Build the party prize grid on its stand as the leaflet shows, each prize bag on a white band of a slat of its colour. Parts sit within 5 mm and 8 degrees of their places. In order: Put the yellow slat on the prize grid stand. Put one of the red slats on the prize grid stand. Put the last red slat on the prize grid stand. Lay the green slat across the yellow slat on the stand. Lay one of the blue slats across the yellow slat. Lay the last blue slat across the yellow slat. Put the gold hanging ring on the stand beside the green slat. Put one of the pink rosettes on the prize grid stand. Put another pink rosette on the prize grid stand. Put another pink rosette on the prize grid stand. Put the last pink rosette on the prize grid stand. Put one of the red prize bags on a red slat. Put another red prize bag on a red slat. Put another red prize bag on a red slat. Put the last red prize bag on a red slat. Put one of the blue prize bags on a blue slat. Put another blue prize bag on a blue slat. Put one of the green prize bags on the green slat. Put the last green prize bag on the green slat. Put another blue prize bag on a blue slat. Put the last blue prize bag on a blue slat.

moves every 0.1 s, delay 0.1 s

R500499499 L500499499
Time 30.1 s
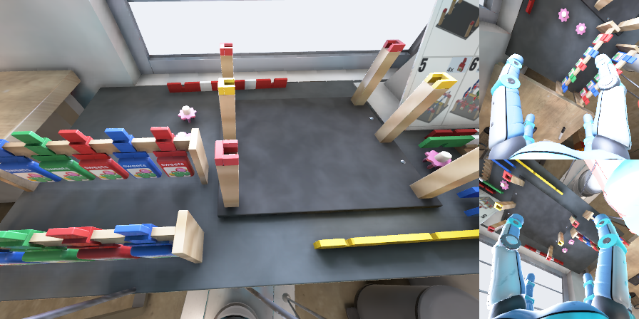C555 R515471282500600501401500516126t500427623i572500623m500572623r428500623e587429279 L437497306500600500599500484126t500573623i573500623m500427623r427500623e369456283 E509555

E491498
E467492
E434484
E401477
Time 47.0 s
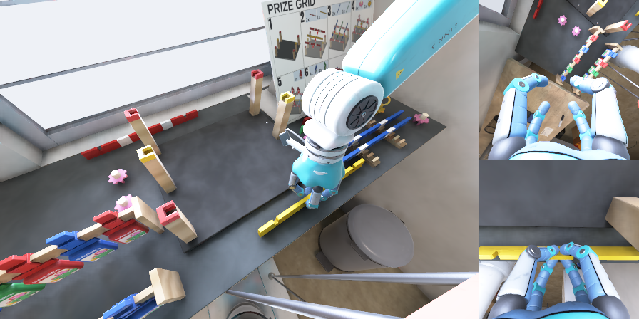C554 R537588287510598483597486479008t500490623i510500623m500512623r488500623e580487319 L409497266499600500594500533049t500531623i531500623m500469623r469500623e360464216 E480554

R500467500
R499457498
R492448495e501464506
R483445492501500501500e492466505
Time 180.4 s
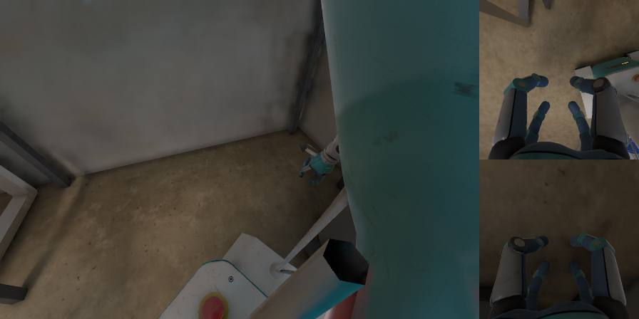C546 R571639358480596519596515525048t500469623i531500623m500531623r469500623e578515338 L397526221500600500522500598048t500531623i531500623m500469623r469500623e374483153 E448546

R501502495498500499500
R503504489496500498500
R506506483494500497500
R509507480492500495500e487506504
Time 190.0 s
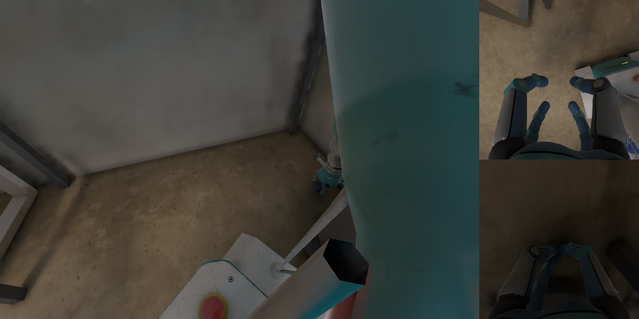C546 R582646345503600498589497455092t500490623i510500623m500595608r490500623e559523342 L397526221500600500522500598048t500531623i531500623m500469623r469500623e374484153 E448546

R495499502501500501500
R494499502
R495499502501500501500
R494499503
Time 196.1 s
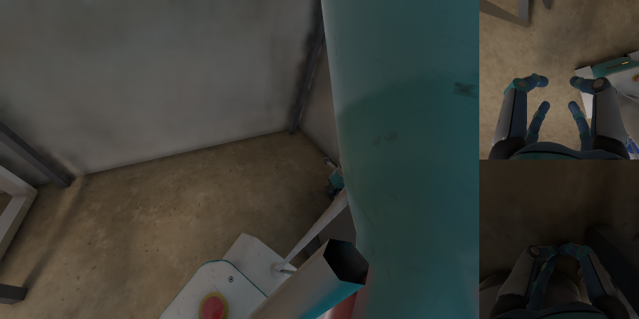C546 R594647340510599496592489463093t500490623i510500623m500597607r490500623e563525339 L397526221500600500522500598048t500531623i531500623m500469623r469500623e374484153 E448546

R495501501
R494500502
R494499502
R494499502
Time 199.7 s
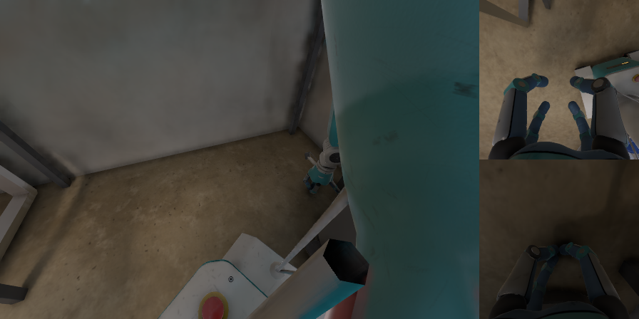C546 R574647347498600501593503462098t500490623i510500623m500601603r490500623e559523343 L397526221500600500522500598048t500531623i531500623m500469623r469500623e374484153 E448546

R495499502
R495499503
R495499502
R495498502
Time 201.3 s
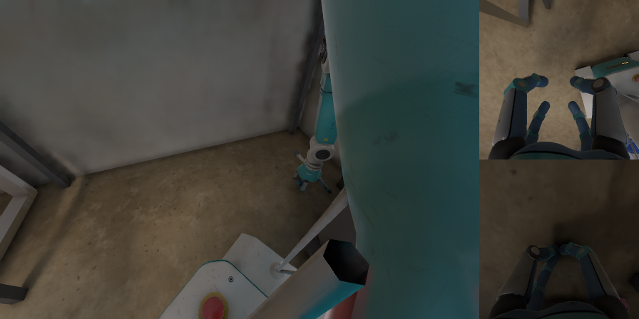C546 R564648351498600501593503462098t500490623i510500623m500601603r490500623e554522345 L397526221500600500522500598048t500531623i531500623m500469623r469500623e374484153 E448546

R495499501
hold
hold
hold
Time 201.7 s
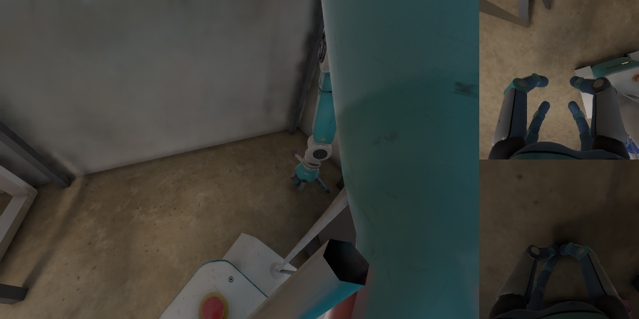C546 R563648352498600501593503462098t500490623i510500623m500601603r490500623e553522346 L397526221500600500522500598048t500531623i531500623m500469623r469500623e374484153 E448546

R507497498499501499500
R513495496499501497500
R516494494499502496500
R517494493498502496500
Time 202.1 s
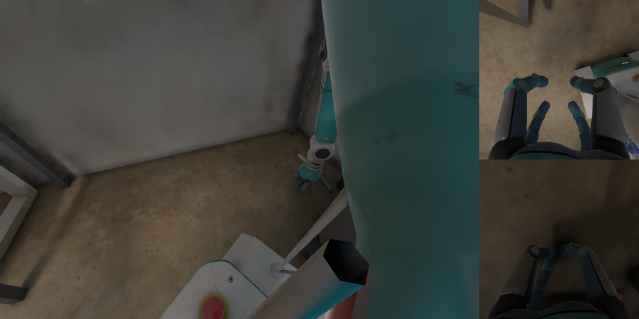C546 R566647351501600500592500461098t500490623i510500623m500601603r490500623e554522346 L397526221500600500522500598048t500531623i531500623m500469623r469500623e374484153 E448546

R517494493498502496500
R517494493499502496500
R518495493
R518497493499501498500
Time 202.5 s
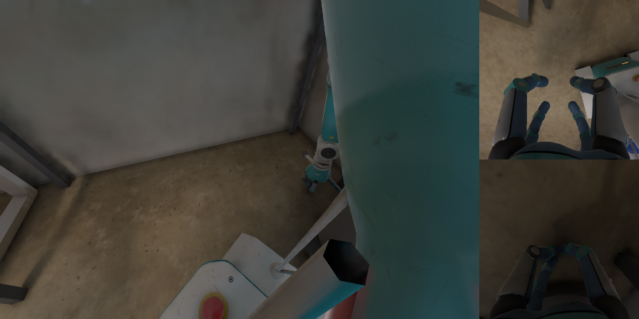C546 R574645347506600498591493459098t500490623i510500623m500601603r490500623e556520347 L397526221500600500522500598048t500531623i531500623m500469623r469500623e374484153 E448546

R518498493
R518498493500501500500e515500494
R518498493e517500492
R518499493500501500500e515501492
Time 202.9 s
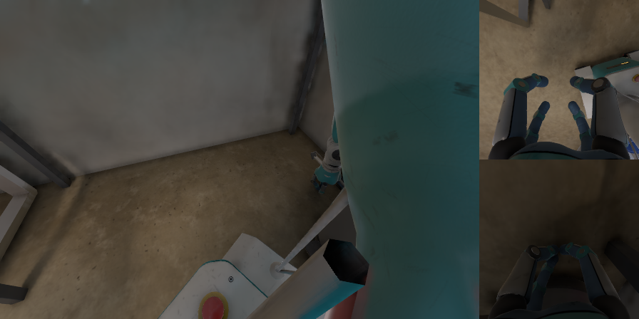C546 R582644344507600497590492457098t500490623i510500623m500601603r490500623e561520345 L397526221500600500522500598048t500531623i531500623m500469623r469500623e374484153 E448546

R517499493e511502492
R518500493501501500500e507504493
R515502494e502508491
R513505494e499512489
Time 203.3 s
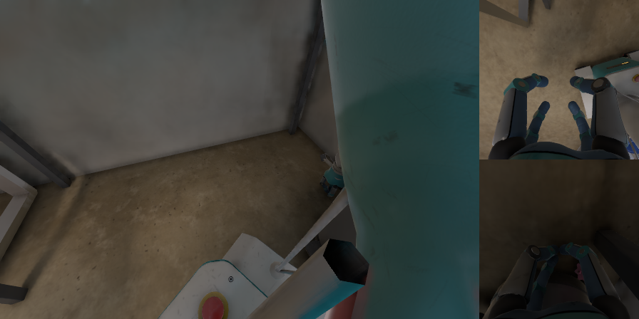C546 R590645341508600497590492456098t500490623i510500623m500601603r490500623e566520342 L397526221500600500522500598048t500531623i531500623m500469623r469500623e374483153 E448546

R510506497e497512489
R506506497e497511490
R502503499e498506494
hold
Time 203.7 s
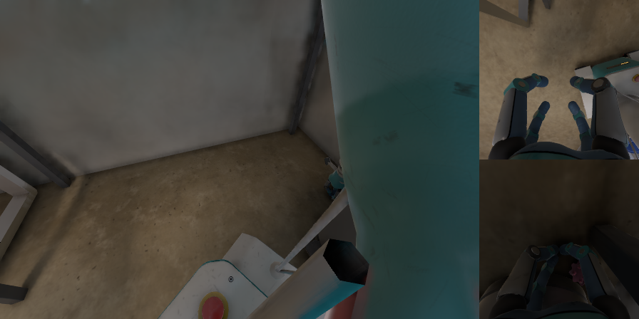C546 R593647340507600497590492456098t500490623i510500623m500601603r490500623e565525337 L397526221500600500522500598048t500531623i531500623m500469623r469500623e374484153 E448546

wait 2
Rm500496504
Rm500492508
Rm500492507
Rm500491507
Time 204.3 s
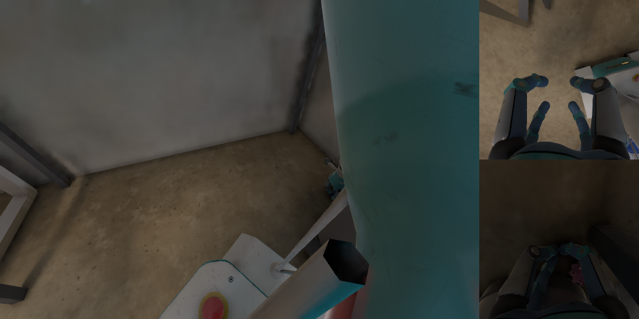C546 R593648340507600498590492456093t500490623i510500623m500597608r490500623e565526337 L397526221500600500522500598048t500531623i531500623m500469623r469500623e374484153 E448546

Rm500491507
Rm500491506
Rm500491506
Rm500491505
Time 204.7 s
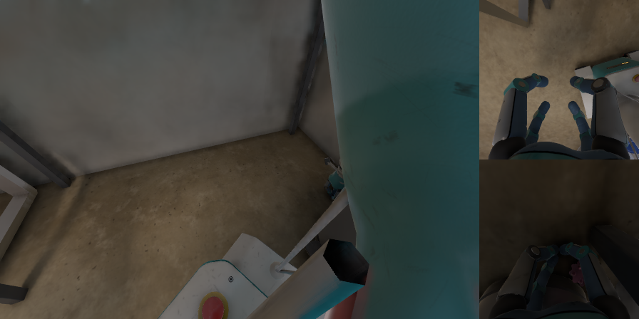C546 R593648340507600498590492456083t500490623i510500623m500586616r490500623e565526337 L397526221500600500522500598048t500531623i531500623m500469623r469500623e374484153 E448546

Rm500492504
hold
hold
hold
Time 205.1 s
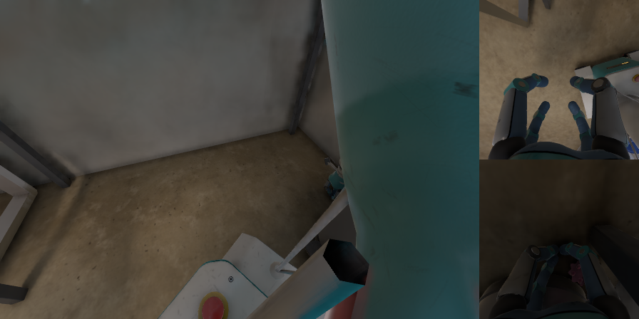C546 R593648340507600498590492456075t500490623i510500623m500578621r490500623e565526337 L397526221500600500522500598048t500531623i531500623m500469623r469500623e374484153 E448546

hold
R499499500500500501500
R497499502
R495499502501500502500
R494499503501500502500
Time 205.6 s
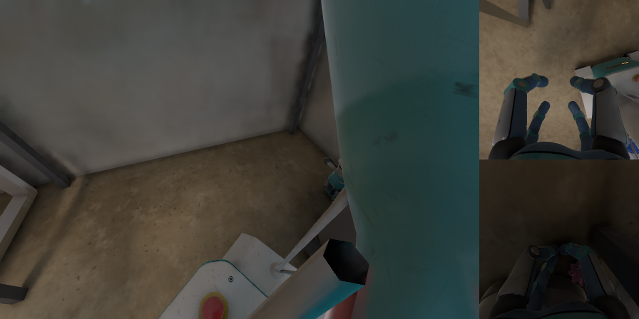C546 R592648340506600498590493456074t500490623i510500623m500577621r490500623e565526337 L397526221500600500522500598048t500531623i531500623m500469623r469500623e374484153 E448546

R495499502501500502500
R494499503501500502500
R496498502501500502500
R495499503501500502500m500499501
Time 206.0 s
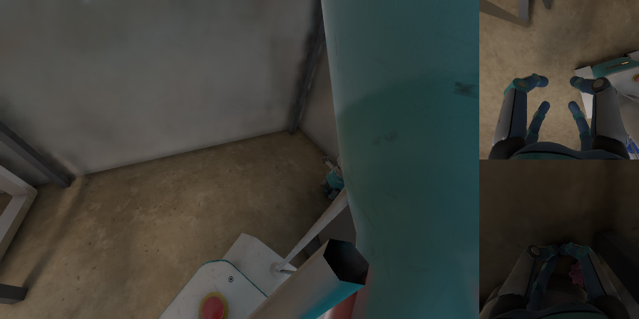C546 R590648341504600499590496456074t500490623i510500623m500577621r490500623e565525337 L397526221500600500522500598048t500531623i531500623m500469623r469500623e374484153 E448546

R495499502501500502500m500498502
R494499503501500502500m500496502
R494499503500500502500m500494503
R493499503m500491504
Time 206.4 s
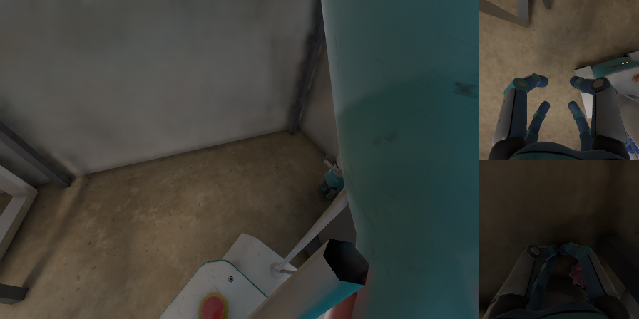C546 R588647343501600500590499456075t500490623i510500623m500578621r490500623e565525338 L397526221500600500522500598048t500531623i531500623m500469623r469500623e374484153 E448546

R495499502m500492503
R496499502m500497501
R495499502m500502498
R495499502m500507496
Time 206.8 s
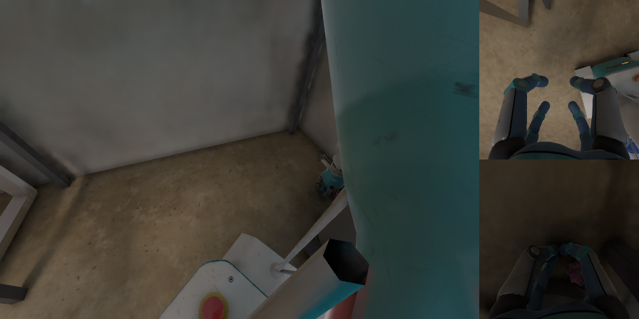C546 R586648344500600500590499456068t500490623i510500623m500572623r490500623e564525338 L397526221500600500522500598048t500531623i531500623m500469623r469500623e374484153 E448546

R495499502m500508496
R494499502m500504499
R494498502m500501500
R495498502m500498501
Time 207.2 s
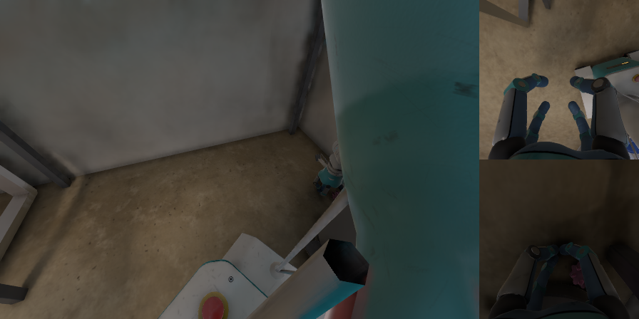C546 R583648345500600500590500456076t500490623i510500623m500579620r490500623e563524339 L397526221500600500522500598048t500531623i531500623m500469623r469500623e374484153 E448546

R495499502
R495499501m500498501
R494499501m500498501
R494499502m500499501
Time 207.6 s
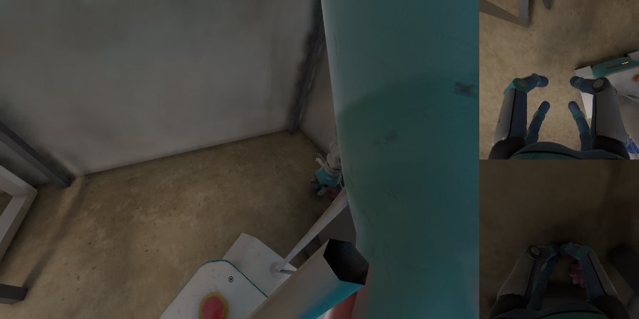C546 R581648345501600500590499456074t500490623i510500623m500577621r490500623e562524340 L397526221500600500522500598048t500531623i531500623m500469623r469500623e374484153 E448546

R494499502
R495499502
R495499502
R495499502
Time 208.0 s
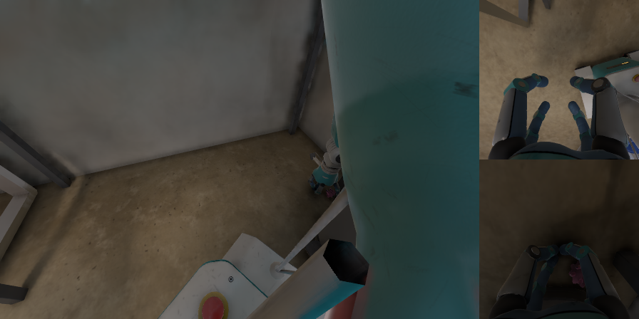C546 R579648347500600500590500456074t500490623i510500623m500577621r490500623e561523341 L397526221500600500522500598048t500531623i531500623m500469623r469500623e374484153 E448546

R495499502m500499500
R495499502
R494498502
R494498502
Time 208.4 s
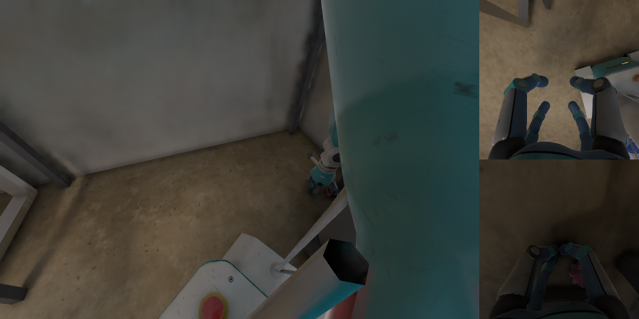C546 R576648347501600500590499456073t500490623i510500623m500577621r490500623e560523342 L397526221500600500522500598048t500531623i531500623m500469623r469500623e374484153 E448546

R495499502
R495499502
R495499502m500501500
R495499502
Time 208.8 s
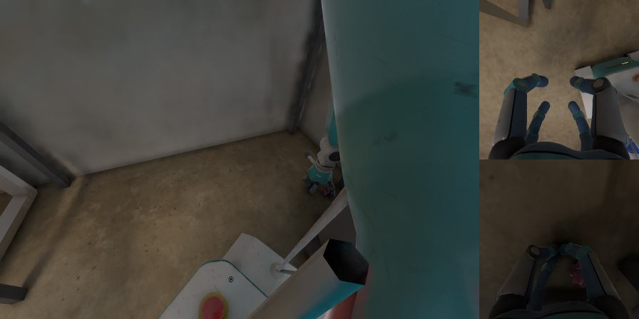C546 R574648348500600500590500456073t500490623i510500623m500577621r490500623e559523343 L397526221500600500522500598048t500531623i531500623m500469623r469500623e374484153 E448546

R494499502
Rm500499500
hold
hold
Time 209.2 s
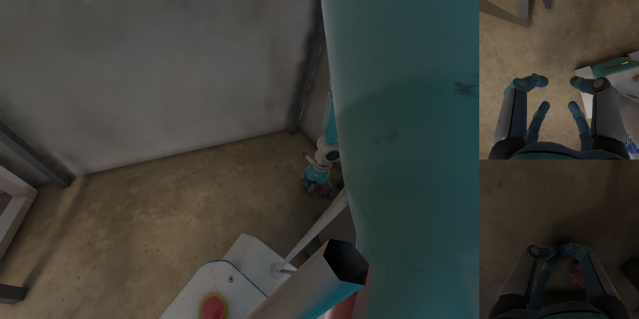C546 R572648349501600500590499456074t500490623i510500623m500577621r490500623e558523343 L397526221500600500522500598048t500531623i531500623m500469623r469500623e374484153 E448546

R501495499500499499500
R502491498499498498500
R502489499498498497500
R501490499497497496500
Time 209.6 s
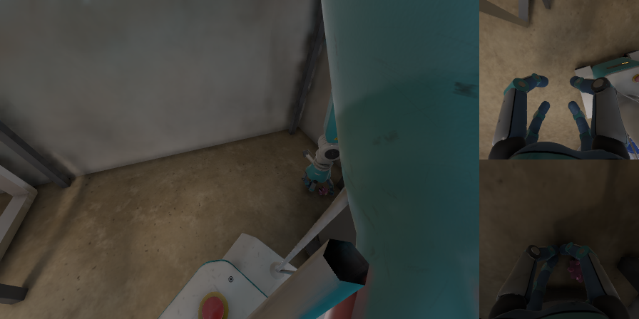C546 R573646349503600499591497458074t500490623i510500623m500577621r490500623e560521345 L397526221500600500522500598048t500531623i531500623m500469623r469500623e374484153 E448546

R500493500
R500496499499499499500
hold
hold
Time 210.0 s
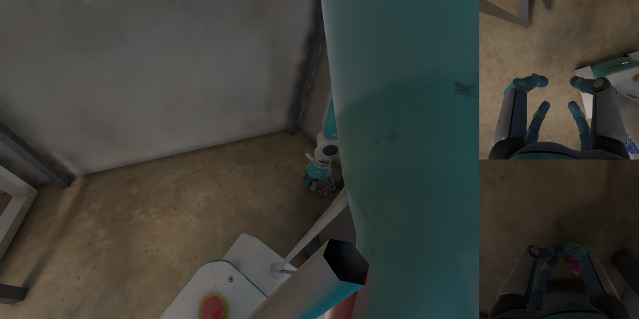C546 R573644349506600497591493460074t500490623i510500623m500577621r490500623e560518347 L397526221500600500522500598048t500531623i531500623m500469623r469500623e374484153 E448546

R500499500
R500500501500499499500
R501500502500498496500e499502499
R502501504499496492500
R505500505498494488500e496504498
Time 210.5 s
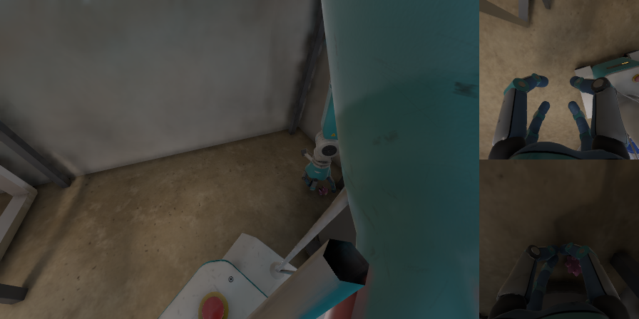C546 R574644349509600497592491462074t500490623i510500623m500577621r490500623e559518347 L397526221500600500522500598048t500531623i531500623m500469623r469500623e374484153 E448546

R504499505496493485500e495506498
R505497503493493484500e492506498
R503494500491493484500e490507498
R502491497489493484500e490506498
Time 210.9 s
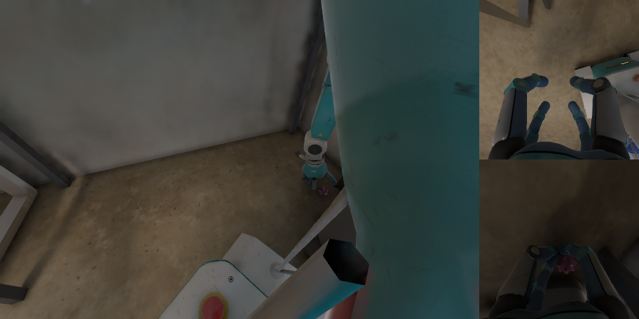C546 R576644351530595493591469472074t500490623i510500623m500577621r490500623e556520346 L397526221500600500522500598048t500531623i531500623m500469623r469500623e374484153 E448546

R501489494487494486500e491506497
R499488493487496488500e492505497
R498488494490498491500
R498492495493499495500
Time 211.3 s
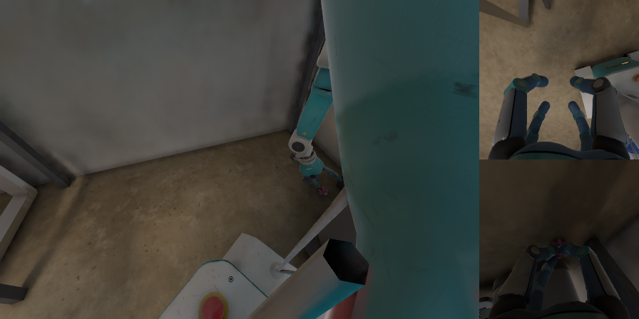C546 R577639349550584480584447487074t500490623i510500623m500577621r490500623e553523345 L397526221500600500522500598048t500531623i531500623m500469623r469500623e374483153 E448546

R499496497496500498500
R500498499499500499500
hold
hold
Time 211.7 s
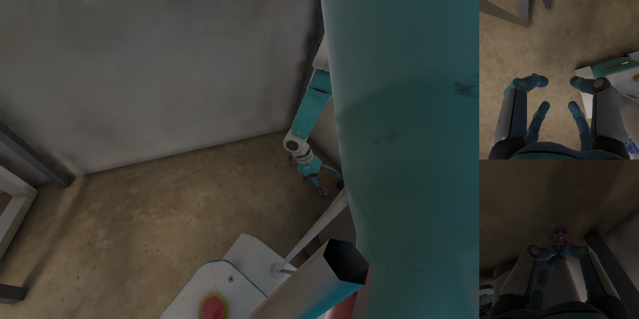C546 R577637347555580475581442491074t500490623i510500623m500577621r490500623e551523345 L397526221500600500522500598048t500531623i531500623m500469623r469500623e374483153 E448546

hold
hold
hold
R501498500
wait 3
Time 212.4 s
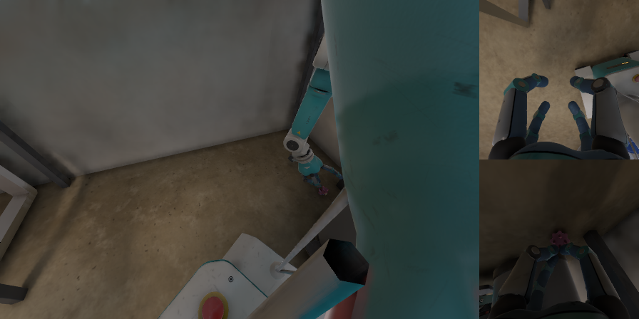C546 R577637347555580475581442491074t500490623i510500623m500577621r490500623e551523346 L397526221500600500522500598048t500531623i531500623m500469623r469500623e374483153 E448546

Rt500494499i504500500m500496502r496500500
Rm500490504
Rt500494499i504500500m500490504r496500500
Rt500491501i504500500m500490504r496500500
Rt500491501i504500500m500489503r496500500
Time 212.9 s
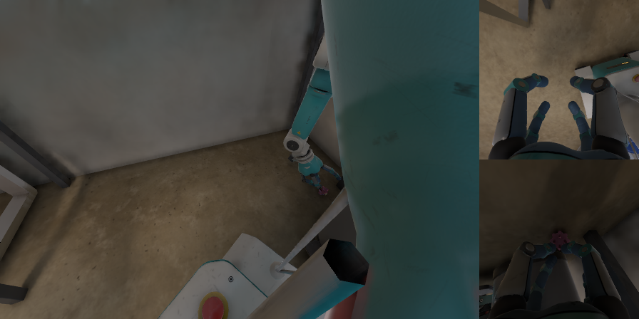C546 R577637347555580475581442491072t500483622i514500623m500568624r486500623e551523345 L397526221500600500522500598048t500531623i531500623m500469623r469500623e374484153 E448546

Ri504500500m500489503r496500500
Ri505500499m500489502r495500499
Ri505500500m500489502r495500500
Ri506500500m500489501r494500500
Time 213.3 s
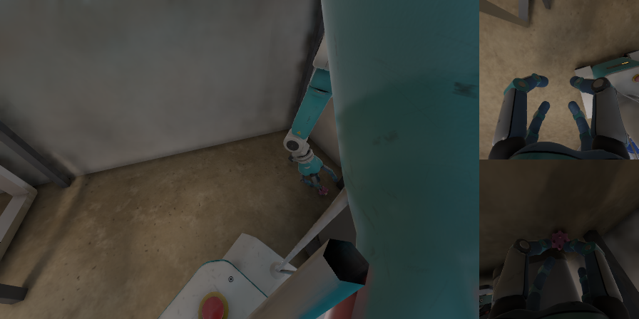C546 R577637347555580475581442491067t500476623i518500622m500556628r481500622e551523345 L397526221500600500522500598048t500531623i531500623m500469623r469500623e374483153 E448546

Ri506500501m500489501r495500501
Ri504500501m500489501
Rm500489500
Rm500504498
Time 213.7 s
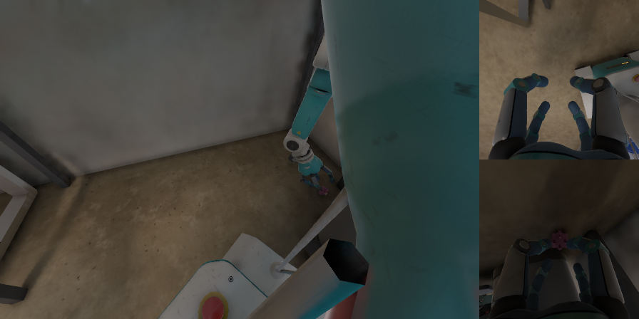C546 R577637347555580475581442491054t500475623i524500623m500543629r476500623e551523345 L397526221500600500522500598048t500531623i531500623m500469623r469500623e374483153 E448546

Rm500493499
Rm500492499
Rm500489499
hold
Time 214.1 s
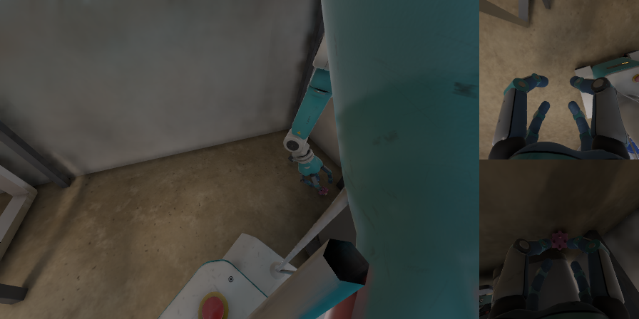C546 R577637347555580475581442491047t500475623i525500623m500536628r476500623e551523345 L397526221500600500522500598048t500531623i531500623m500469623r469500623e374483153 E448546

Rm500495499
Rm500496499
hold
Rm500498498
Rm500498498
Rm500498498
Rm500497498
hold
R501500500
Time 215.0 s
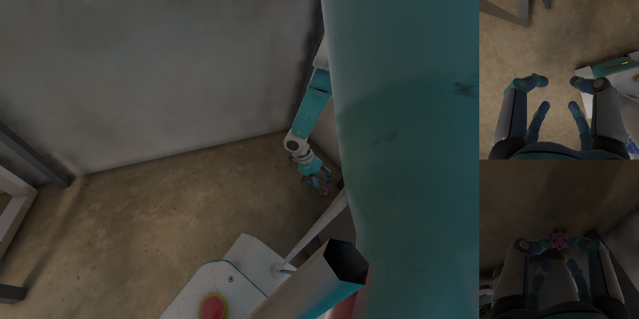C546 R577637347555580475581442491038t500475623i525500623m500526624r476500623e551523345 L397526221500600500522500598048t500531623i531500623m500469623r469500623e374483153 E448546

R504504499500501500500
R508508498
R509510498500501500500
R509511498
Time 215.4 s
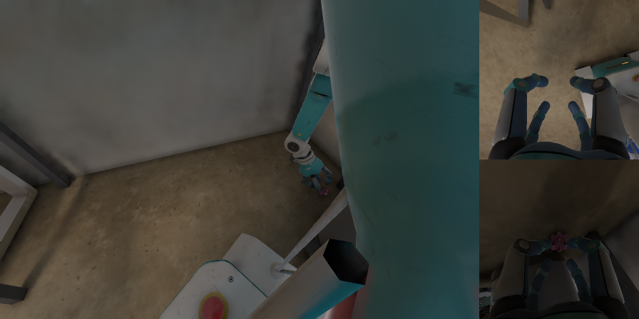C546 R579639347555580474581442491036t500475623i525500623m500525623r476500623e551526343 L397526221500600500522500598048t500531623i531500623m500469623r469500623e374483153 E448546

R507509498
R505506497
R503503498500500500500
hold
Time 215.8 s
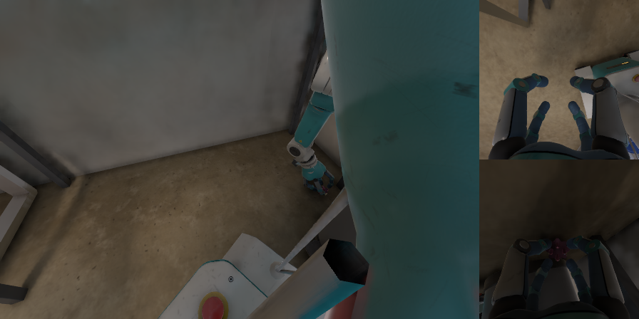C546 R582643346555580474581442490036t500475623i525500623m500525623r476500623e550532336 L397526221500600500522500598048t500531623i531500623m500469623r469500623e374483153 E448546

hold
hold
Rt500504500i495500500m500495500r505500500
hold
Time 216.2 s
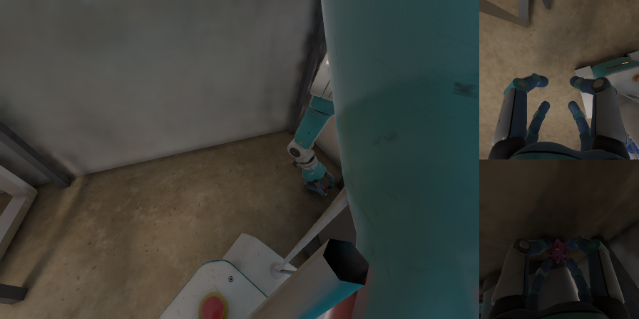C546 R582644346555579473580441490036t500475623i525500623m500525623r476500623e550533334 L397526221500600500522500598048t500531623i531500623m500469623r469500623e374483153 E448546

Rt500504500i494500500m500495500r501500500
Rt500504500i494500500m500495500
Rt500504501i494500500m500500499
Rt500504501i494500500
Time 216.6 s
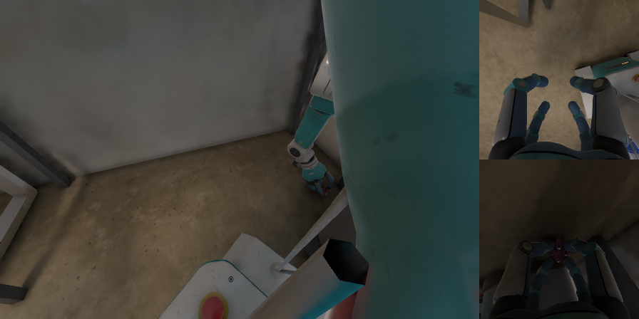C546 R582644346555579474580441490028t500480623i519500623m500521624r477500623e550533334 L397526221500600500522500598048t500531623i531500623m500469623r469500623e374484153 E448546

Rt500505500i494500500
Rt500506499i494500499
Rt500506499i493500499m500501500
Rt500505500i494500500
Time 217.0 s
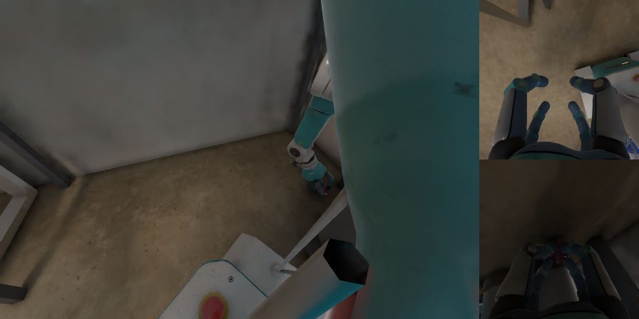C546 R582644346555579474580441490022t500486623i512500624m500522623r477500623e550533334 L397526221500600500522500598048t500531623i531500623m500469623r469500623e374484153 E448546

Rt500503498i494500497m500495499r507500498
Rt500509494i485500490m500486494r516500493
Rt500515490i478500483m500478489r523500488
Rt500515490i478500484m500481489r519500489
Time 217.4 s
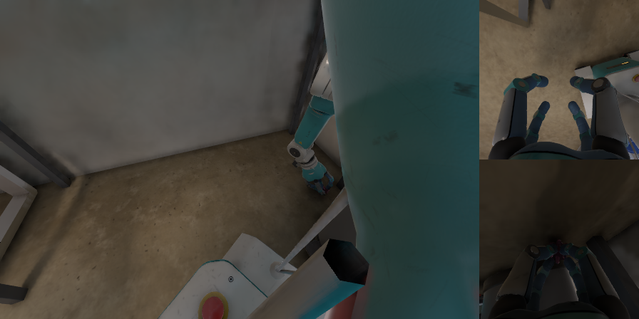C546 R582644346555579474580441490015t500489623i509500623m500517621r483500621e550533334 L397526221500600500522500598048t500531623i531500623m500469623r469500623e374484153 E448546

Rt500509495i487500492m500493497r507500497
Ri493500496
hold
Rt500508496i492500495
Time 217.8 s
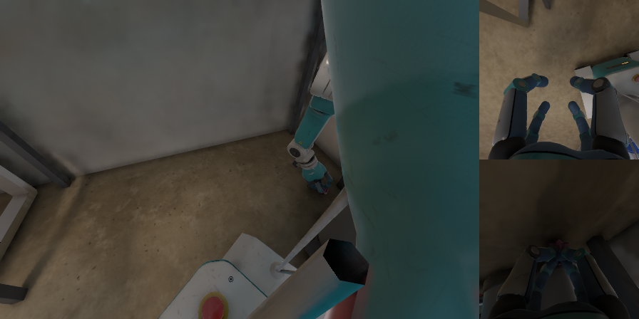C546 R582644346555579474580441490005t500492621i501500618m500511618r490500618e550533334 L397526221500600500522500598048t500531623i531500623m500469623r469500623e374484153 E448546

hold
Rm500493497r507500497
Rt500509495
hold
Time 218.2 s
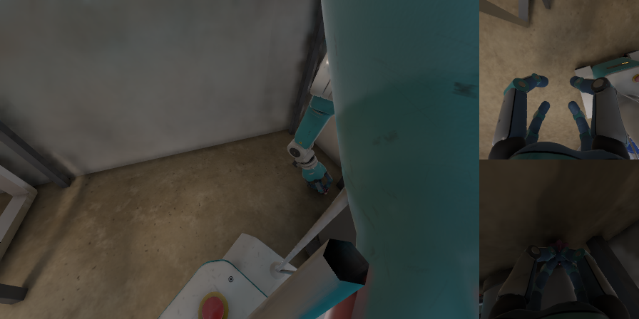C546 R582644346555579474580441490006t500492621i501500618m500511619r490500619e550533334 L397526221500600500522500598048t500531623i531500623m500469623r469500623e374483153 E448546

Ri491500495
hold
Rt500510495
R499496501m500493496
